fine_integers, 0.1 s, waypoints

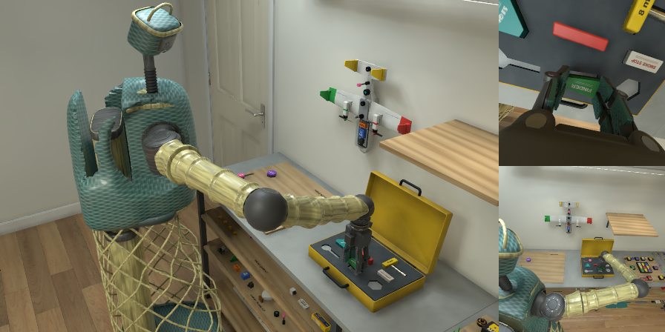R 705 -459 92, 0 -1 -100, 33 -94 1, 51. Base. Camera 81 -1703 1188, 17 87 -46, 98 -20 -2
70503,-45920,9160,30916,5230,-35,5107,0,0,0

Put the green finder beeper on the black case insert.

70443,-45900,8095,30913,5303,10,4150,6,0,3
